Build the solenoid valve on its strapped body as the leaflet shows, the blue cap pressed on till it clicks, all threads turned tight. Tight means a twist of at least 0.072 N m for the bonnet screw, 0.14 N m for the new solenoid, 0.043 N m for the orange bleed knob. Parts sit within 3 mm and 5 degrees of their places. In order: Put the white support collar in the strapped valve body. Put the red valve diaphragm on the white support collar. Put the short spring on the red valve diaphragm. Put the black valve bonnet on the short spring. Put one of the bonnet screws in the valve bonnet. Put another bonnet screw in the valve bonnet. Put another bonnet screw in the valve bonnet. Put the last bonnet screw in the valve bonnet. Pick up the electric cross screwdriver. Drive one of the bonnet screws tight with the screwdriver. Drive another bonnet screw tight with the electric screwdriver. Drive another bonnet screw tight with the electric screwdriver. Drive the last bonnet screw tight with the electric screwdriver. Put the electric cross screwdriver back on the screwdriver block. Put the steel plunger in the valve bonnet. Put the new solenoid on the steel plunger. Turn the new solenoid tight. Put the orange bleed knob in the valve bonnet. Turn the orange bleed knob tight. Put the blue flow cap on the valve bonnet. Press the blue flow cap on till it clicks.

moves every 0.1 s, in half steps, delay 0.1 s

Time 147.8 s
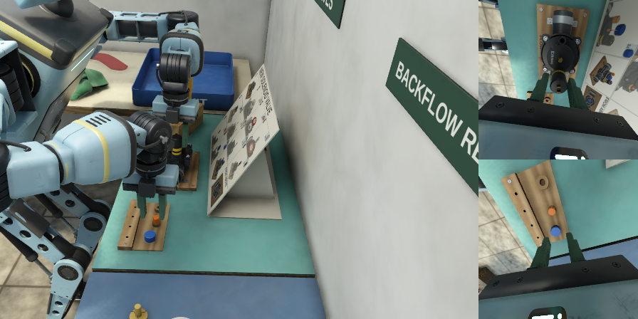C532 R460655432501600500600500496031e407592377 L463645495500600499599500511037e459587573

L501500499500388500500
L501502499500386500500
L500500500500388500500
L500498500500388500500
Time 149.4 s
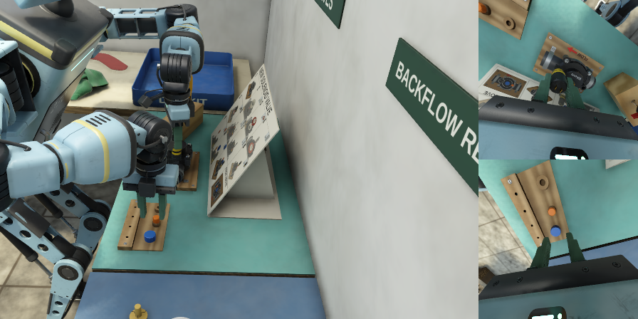C532 R460655433501600500600499496031e407593377 L463645495500600499486501599028e459584572

L499500499500604500500
L499500499500604500500
L499500499500604500500
L499500499500602500500
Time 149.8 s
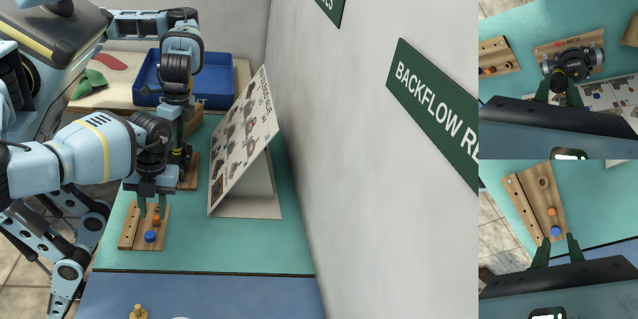C532 R460655433501600500600499496031e407593377 L463645495500600499551501586028e459586573

L499500499500602500500
L499500499500602500500
L499500499500602500500e500500500
L499500499500598500500
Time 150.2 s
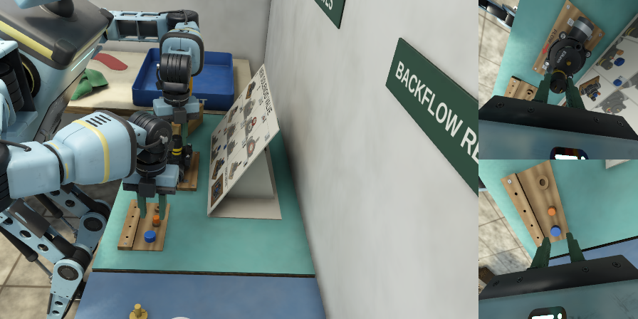C532 R460655433500600500600500496031e407593377 L463645495500600499598500518028e459587573

L500500500500590500500
L500500500500576500500
L500500500500562500500
L500500500500554500500
